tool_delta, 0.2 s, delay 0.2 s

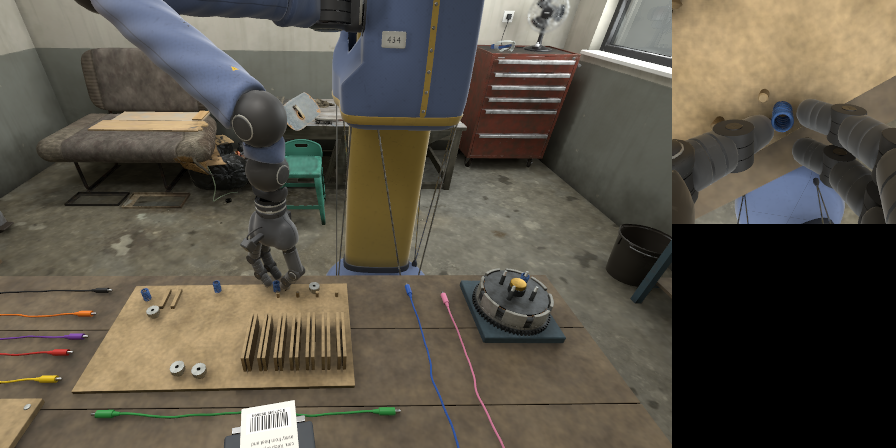R -121 541 569, 0 100 -1, -84 0 55, 14, tips 0 -19 177, 15 18 178, -15 17 178. Base. Camera 579, 1 57 82, 100 -1 0

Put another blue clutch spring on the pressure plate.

R500500500500500500486t500506500i500496500m500491500 B500500500
